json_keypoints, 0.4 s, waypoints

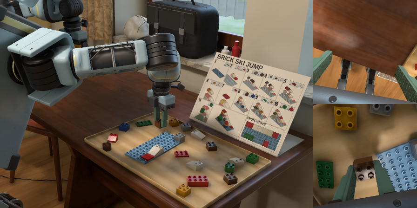R 518 -339 46, 0 -1 -100, -25 -97 0, 30. L 431 32 245, 0 0 -100, 0 -100 0, 110. Base. Camera -591 -1144 711, 74 55 -39, 60 -80 2
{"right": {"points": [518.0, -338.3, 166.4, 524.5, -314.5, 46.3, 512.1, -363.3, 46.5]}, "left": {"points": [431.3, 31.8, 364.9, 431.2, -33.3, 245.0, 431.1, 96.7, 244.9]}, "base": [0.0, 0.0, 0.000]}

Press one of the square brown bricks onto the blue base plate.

{"right": {"points": [439.1, -407.1, 184.3, 440.5, -397.0, 64.4, 438.0, -416.9, 64.3]}, "left": {"points": [431.0, 31.5, 365.0, 431.0, -33.6, 245.0, 430.9, 96.4, 245.0]}, "base": [-0.1, 0.0, 0.000]}
